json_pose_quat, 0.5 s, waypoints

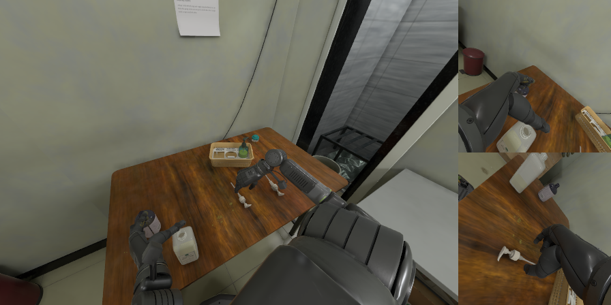R 342 -410 97, 22 -8 -97, 40 92 2, 35, tips 15 12 124, 15 81 125, 6 43 75, -10 41 66, -22 39 60. L 355 -69 236, 57 -71 -42, -78 -62 0, 96, tips 15 12 123, 22 -106 124, 4 -106 126, -13 -107 121, -28 -102 104. Base. Head -42 38. Camera 64 -60 674, 57 -53 -63, -67 -74 1
{"right": {"position": [0.342, -0.410, 0.097], "rotation": [0.115, 0.203, 0.972, -0.015], "gripper": 0.035, "thumb": [0.015, 0.012, 0.124], "index": [0.015, 0.081, 0.125], "middle": [0.006, 0.043, 0.075], "ring": [-0.010, 0.041, 0.066], "little": [-0.022, 0.039, 0.060]}, "left": {"position": [0.355, -0.069, 0.236], "rotation": [0.233, 0.758, -0.368, 0.486], "gripper": 0.096, "thumb": [0.015, 0.012, 0.123], "index": [0.022, -0.106, 0.124], "middle": [0.004, -0.106, 0.126], "ring": [-0.013, -0.107, 0.121], "little": [-0.028, -0.102, 0.104]}, "base": [0.000, 0.000, 0.000], "head": [-0.732, 0.664]}

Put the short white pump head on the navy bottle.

{"right": {"position": [0.339, -0.408, 0.080], "rotation": [0.153, 0.129, 0.979, -0.019], "thumb": [0.015, 0.013, 0.124], "index": [0.015, 0.082, 0.125], "little": [-0.021, 0.040, 0.060]}, "left": {"position": [0.355, -0.068, 0.236], "middle": [0.004, -0.106, 0.125], "little": [-0.029, -0.105, 0.102]}}
